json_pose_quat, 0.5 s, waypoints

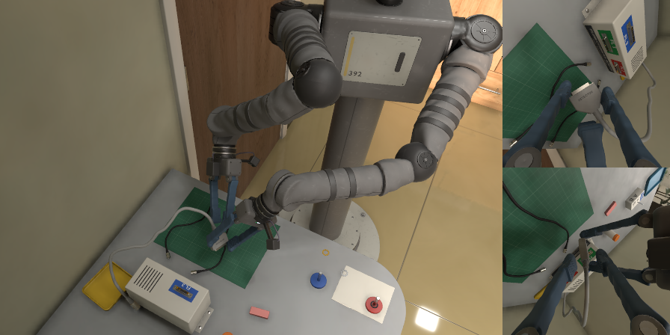R 489 -360 133, 76 7 -65, 43 70 57, 35. L 539 -351 103, 22 -61 -76, 25 -72 65, 52. Camera 1095 -202 1154, -61 -8 -79, -14 99 1
{"right": {"position": [0.489, -0.360, 0.133], "rotation": [0.374, 0.338, 0.843, 0.190], "gripper": 0.035}, "left": {"position": [0.539, -0.351, 0.103], "rotation": [0.340, 0.925, 0.158, 0.061], "gripper": 0.052}}

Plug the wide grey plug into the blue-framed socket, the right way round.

{"right": {"position": [0.523, -0.357, 0.101], "rotation": [0.377, 0.336, 0.843, 0.185]}, "left": {"rotation": [0.342, 0.924, 0.158, 0.061], "gripper": 0.036}}
